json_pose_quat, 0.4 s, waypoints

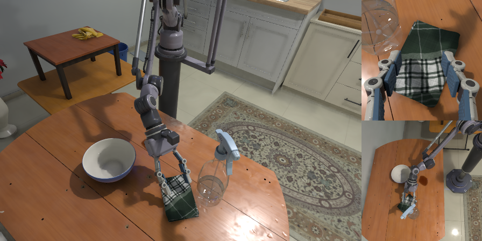R 544 462 834, 23 70 -68, 95 -31 0, 56. Camera 836 640 1377, -63 -40 -67, -60 80 8
{"arm": {"position": [0.544, 0.462, 0.834], "rotation": [0.236, -0.741, -0.539, -0.325], "gripper": 0.056}}

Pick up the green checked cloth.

{"arm": {"position": [0.544, 0.462, 0.814], "gripper": 0.055}}
